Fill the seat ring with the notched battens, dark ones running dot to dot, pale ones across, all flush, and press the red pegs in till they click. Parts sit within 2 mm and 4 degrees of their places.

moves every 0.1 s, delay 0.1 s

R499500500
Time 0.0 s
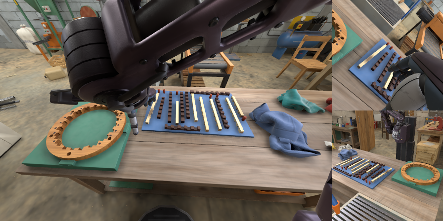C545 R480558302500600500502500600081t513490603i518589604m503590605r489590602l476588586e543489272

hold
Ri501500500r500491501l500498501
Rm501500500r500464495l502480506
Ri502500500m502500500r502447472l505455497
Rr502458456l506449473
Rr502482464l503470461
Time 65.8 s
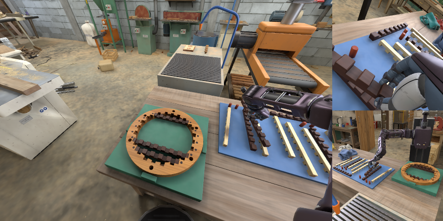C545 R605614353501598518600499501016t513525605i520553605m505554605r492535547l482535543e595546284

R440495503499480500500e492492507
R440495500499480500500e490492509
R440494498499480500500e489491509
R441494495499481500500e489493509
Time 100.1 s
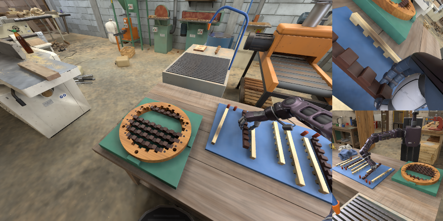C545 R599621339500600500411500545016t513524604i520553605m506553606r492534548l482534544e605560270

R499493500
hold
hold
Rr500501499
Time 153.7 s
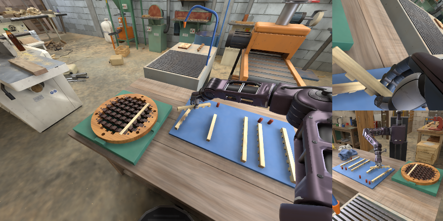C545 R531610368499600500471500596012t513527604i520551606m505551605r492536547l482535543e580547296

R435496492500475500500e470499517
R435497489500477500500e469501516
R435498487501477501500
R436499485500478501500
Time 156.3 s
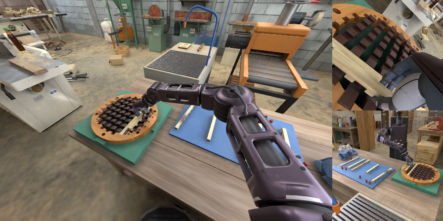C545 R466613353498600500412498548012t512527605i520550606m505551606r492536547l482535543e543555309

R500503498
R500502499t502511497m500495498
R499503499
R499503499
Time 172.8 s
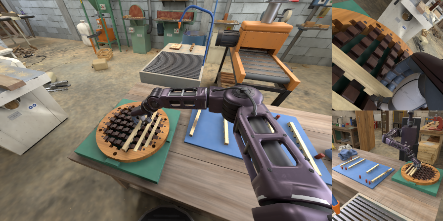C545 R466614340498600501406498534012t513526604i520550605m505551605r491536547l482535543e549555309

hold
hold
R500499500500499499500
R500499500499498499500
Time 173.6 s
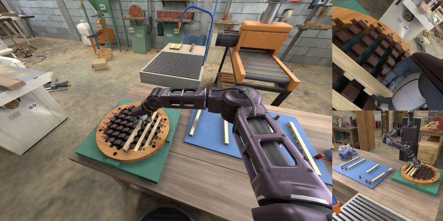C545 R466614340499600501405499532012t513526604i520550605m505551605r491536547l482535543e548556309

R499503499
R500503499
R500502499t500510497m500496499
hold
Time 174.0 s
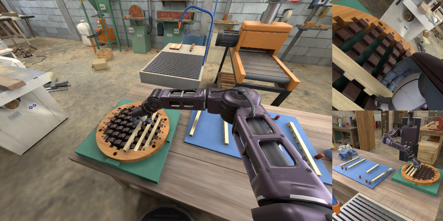C545 R466615340499600501405499532012t513526604i520550605m505551605r491536547l482535543e548557309

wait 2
R499500499
R498500498
hold
R499500498
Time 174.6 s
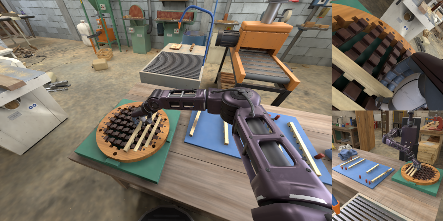C545 R466615340499600501405499532012t512526604i520550606m505551605r491536547l482535543e548557309

R499500499
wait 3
R500500499
hold
R500500499498500500500
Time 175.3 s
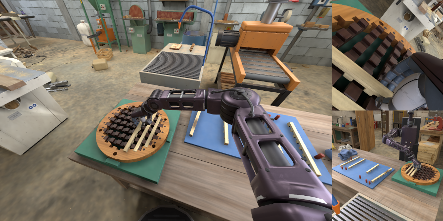C545 R466616340499600501405499532012t512526604i520550606m505551605r491536547l482535543e548557309

R500500500497500501500
hold
hold
R499499499
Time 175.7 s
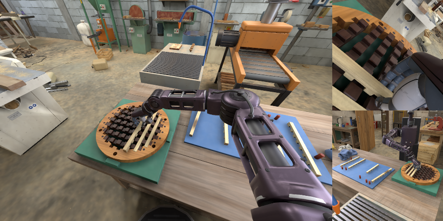C545 R466616340498600498405499532012t512526604i520550606m505551605r491536547l482535543e548558309

hold
hold
R499497499
R499495499
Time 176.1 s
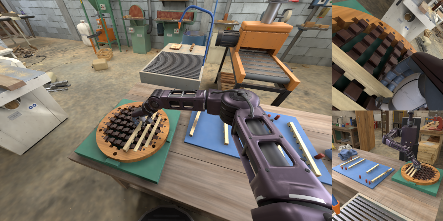C545 R466616340498600498405499532012t512526604i520550606m505551606r491536547l482535543e548558309

R499493499502500500500
R500493498504500500500
R500495498504500500500
hold
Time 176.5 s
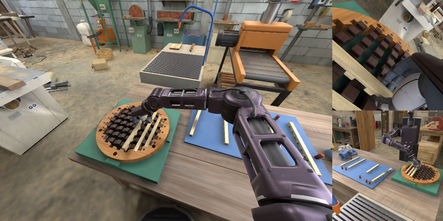C545 R466613340498600502405497532012t512526604i520550606m505551606r491536547l482535543e549556309

hold
hold
R499500499500501501500t502510497
R499501498501502501500
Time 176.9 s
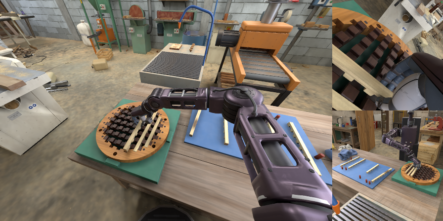C545 R466613340498600502406497533012t512526604i520550605m505551606r491536547l482535543e549556309

R499501498501502501500
R499501499
R499502500
R499503499
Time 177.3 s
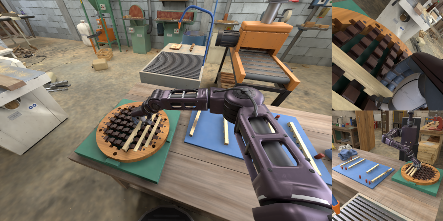C545 R466614340497600503406496534012t512526604i520550606m505551606r491536547l482535543e550556309

R499503499
R499503499
hold
hold
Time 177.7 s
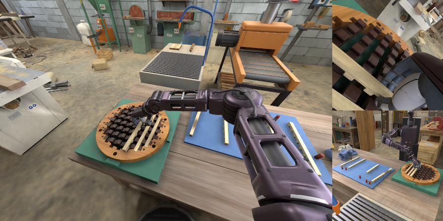C545 R466615340497600503406496534012t512526604i520550606m505551606r491536547l482535543e550557309

hold
R500500499
R501500499500499500500m500495497
R501500499501499499500
R500500499502500499500
R499500498502500499500
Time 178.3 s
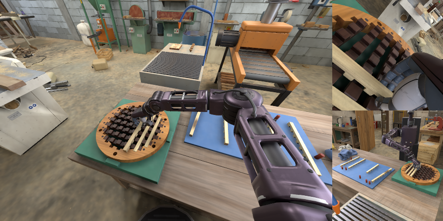C545 R466616340497600504406496533012t513526604i520550606m506551605r491536547l482535543e550557309

hold
hold
hold
R500500499
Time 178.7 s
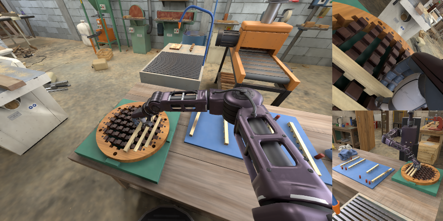C545 R466616340498600505406496533012t513526604i520550606m506551605r491536547l482535543e550557309

R500501499t501507498i499496499m499496499
R500501499499500500500t500502500i500499500m500499500
Rt500499500i500501500m500501500
R499501500t500496500i500503500m500503500
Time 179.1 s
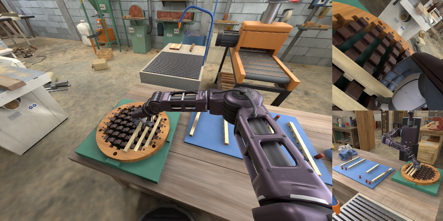C545 R466616340498600504406496533013t512526604i520551606m506552605r491536547l482535543e550557309

Rt500496500i500503499m500503499
Rt500496500
hold
Rt500496500
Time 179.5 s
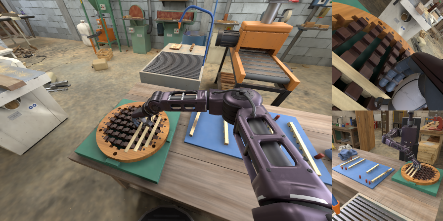C545 R466616340498600504406496533018t513524603i520555605m506555605r491536547l482535543e550557309

Rt500495501
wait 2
R506494500500503500500t500495501i500501500m500501500
R513489502500506500500t500495501
R526487506501511501500t500499500i500502500r500500501l500500501
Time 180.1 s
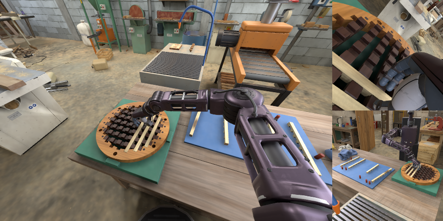C545 R468614340498600504407497537024t512519604i520555605m506556605r491536547l482535543e552555308

R538490509501516500500t500502500r500498503l500498502e530486493
R551492511500522500500t500503500m500501501r500498505l501497503
R558493511499525500500r500499503l500499503
R562496511499527500500r500500502l500500502
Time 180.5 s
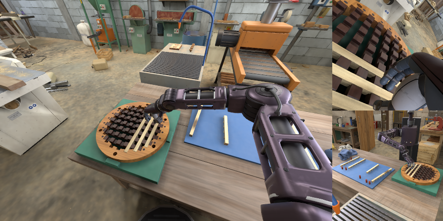C545 R486611345498600504420496560023t513522604i520557605m506557605r492534551l482533546e566551304

R564498511499528499500r500500502l500500502
R564501509500528499500e540500478
R563501507500528500500r500500502e535499478
R562502506500528500500r500500502l501500501
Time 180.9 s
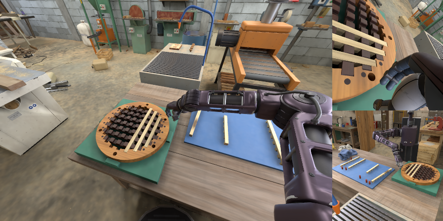C545 R512611349500600504448496585023t513522604i520557605m506557606r492534553l482533548e582551296

R563502505499529500500l501500501
R563503503499529499500l500500501
R564502502499529499500r500500501l500500501
R564502500500529499500l500500501e523500476
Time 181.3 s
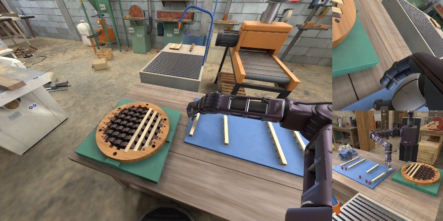C545 R537612350501600503485497599023t513522605i520557605m506557606r492534555l482533549e593553286

R564502498500529500500
R564502497500530500500
R564502496499530500500
R563502494499530499500
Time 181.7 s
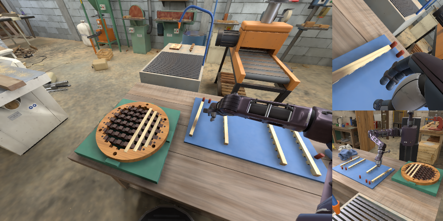C545 R562613349501600502525498597023t513522605i520557605m506557606r492534556l482533550e601554277

R562502492500529499500e513500479
R563502490500530500500e512500481
R562502489500530500500e510500482
R561502487500530500500e509502484
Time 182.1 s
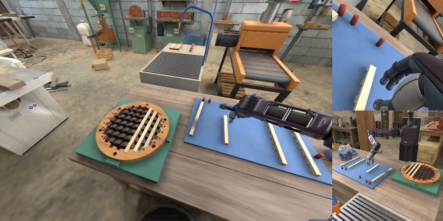C545 R587614346501600501561499579023t513522605i520557605m506557606r492534556l482533550e606555269

R561502486500530500500e507502486
R561502484500530500500e506502487
R561502482500530500500e505502489
R560502481500529499500e504501491
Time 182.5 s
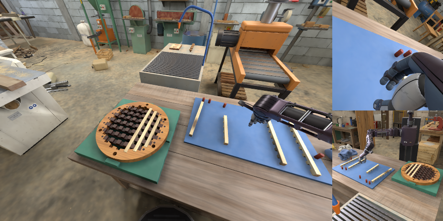C545 R611615340501600500588499548023t513522605i520557605m506557606r492534556l482533550e608555264

R560502479500529499500
R558502477500529500500
R559502475500530500500
R558502474500530500500
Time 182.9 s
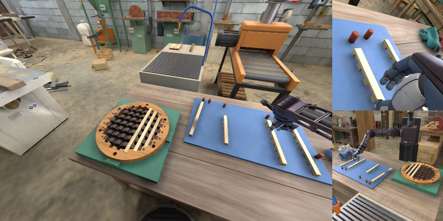C545 R635616331500600500599500510023t513522605i520557605m506557606r492534556l482533550e609556262

R556502473500529499500
R549502475500526499500
R540503479500521500500
R527506485500515500500
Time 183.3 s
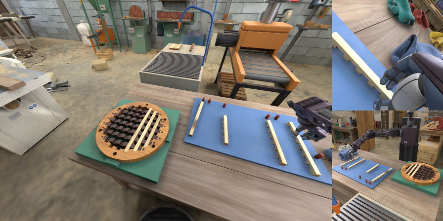C545 R655617321500600500597500475023t513522605i520557605m506557606r492534556l482533550e608558265

R517509490500509499500
R507507495500504499500
R502503498
hold
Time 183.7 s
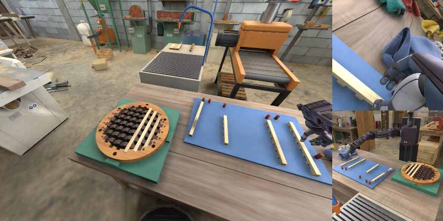C545 R660620319500600500594500467023t513522605i520557605m506557606r492534556l482533550e606560267

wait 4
R498499500
hold
hold
hold
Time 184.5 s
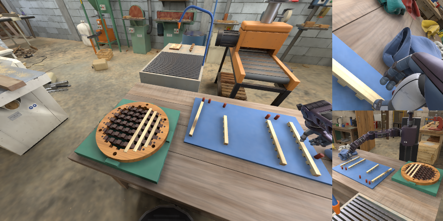C545 R660620319500600500594500467023t513522605i520557605m506557606r492534556l482533550e606560267

R499504500
R499510501
R498513501
R498513500501500500500
R499510499
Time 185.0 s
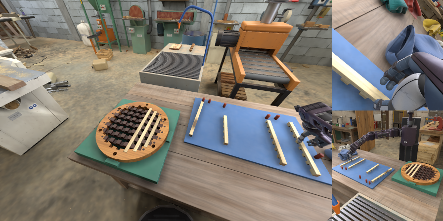C545 R659624320500600500594500467023t513522605i520557605m506557606r492534556l482533550e605562269

R499507499t500505500i500496500m499494500
R499504500
Rt500505500i500496500m500494500
R499500499t500505500i500496500m500494499
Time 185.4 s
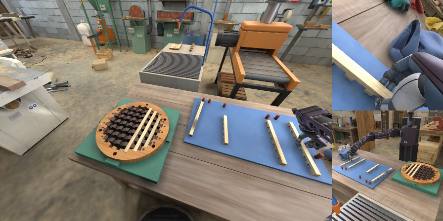C545 R660627320500600500594500467015t513526605i520554605m505552606r492534556l482533550e605564269

Rt500499500i500496500m500499499
Rt500502499i499500500m500498499
Rt501508497i499499499m500496498r500500499
Rt501513496i499497499m500494498r500500497l501500498
hold
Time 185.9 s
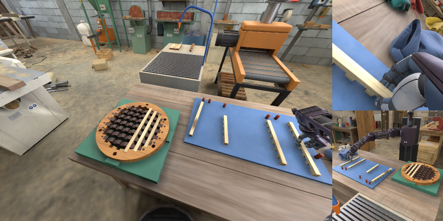C545 R660627320500600500594500467013t513527604i520552605m505551606r492534555l482533550e605564269

hold
Ri500496499r500500498l501500498
R499497500r500500498
R499494500r500500498l500500498
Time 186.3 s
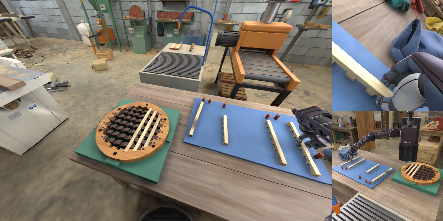C545 R660627319500600500594500467012t513527604i520552605m506551606r492534552l483533547e605564269

R499489499
R499486499r500500498l500500498
R499483499e502489497
R499483499
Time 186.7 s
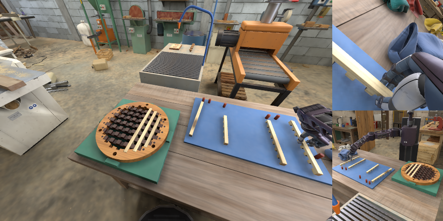C545 R660624320500600500594500467012t513527604i520552605m506551606r492534550l482533545e606561268

R499484499t501510497r500501498l500501499
R499488499
hold
hold
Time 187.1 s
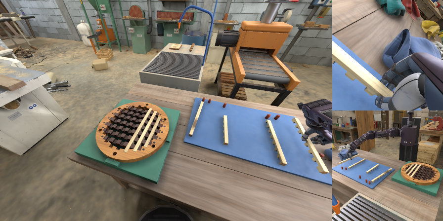C545 R660618320500600500594500467012t513527604i520552605m506551606r492535548l482534544e607558267

hold
R492496504500496500500
R485493510500491500500r499501499l500501499
R475491517500485500500
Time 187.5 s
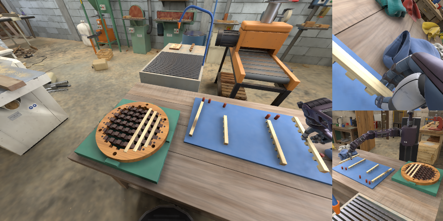C545 R657617321500600500596500472012t513527604i520552605m506551606r492535548l482534543e607558266

R468492522500480500500
R459494527500474500500
R454495530500471500500
R449495531500469500500
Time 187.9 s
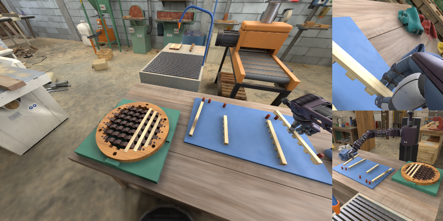C545 R643615331500600500600500504012t513527604i520552605m506551606r491536547l482535543e608556264

R448495530500469500500
R446496529500469500500e499496504
R446496527500469500500e497496506
R445496525500469500500e496497507
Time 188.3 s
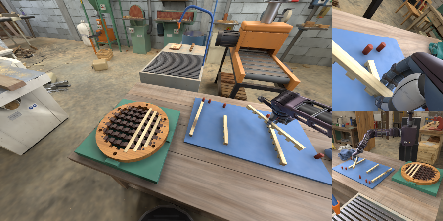C545 R623614343501600500590499545012t513527604i520552605m506551606r491536547l482535543e607555266

R444496523501469500500e496499508
R442496522501469500500e494497510
R442496520500469500500
R440496519500470500500
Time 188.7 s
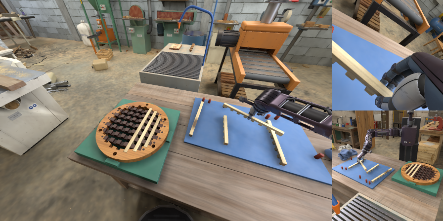C545 R601612352501600501563499577012t513527604i520552605m506551606r491536547l482535543e605554270

R438496517500469501500
R437496515500469500500i499495498r500501500
R435496513501469500500e487497519
R434495510501470500500t500509498e485496521
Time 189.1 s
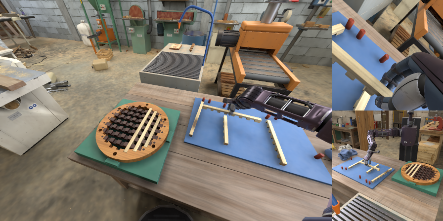C545 R576611359501600501526499597012t513527604i520551605m506551606r491536547l482535543e601554277

R434495508500470501500e485496519
R433496505500470501500e482499522
R432495503501471500500e481498521
R432496500501472500500e478499523
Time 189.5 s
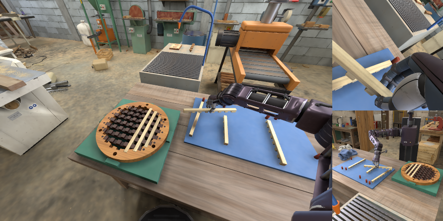C545 R550610361500600502486498599012t513526605i520551605m506551606r491536547l482535543e594553285

R432497498500473500500e476498522
R432497496500473501500e473499524
R433499494500474501500e472501522
R433498491501475501500e469499522
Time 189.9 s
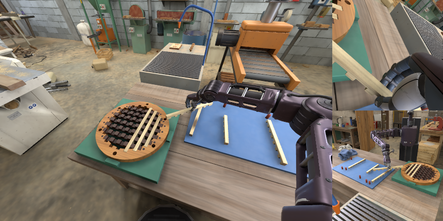C545 R524609361499600502451498587012t513526605i520551605m506551606r491536547l482535543e584553294

R433501488501476500500
R433498487501477500500
R433498485500477501500
R434499483500478501500
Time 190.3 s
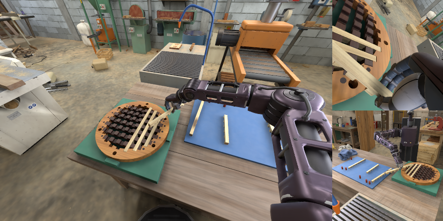C545 R498607356499600502426497567012t513526605i520551605m506551606r491536547l482535543e570552302

R434500481500479501500e458505516
R435502479501480500500e456505514
R437503478501481500500e456505511
R445505479500484500500
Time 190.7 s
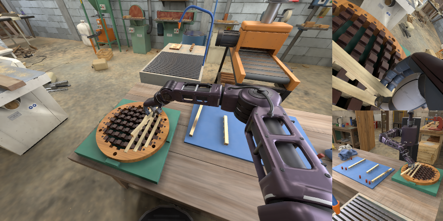C545 R473609349498600502410497544012t513526605i520551605m506551606r491536547l482535543e554555308

R453504482500487501500
R466506486500490501500
R477506490500493500500
R488504494t500511497i499497499
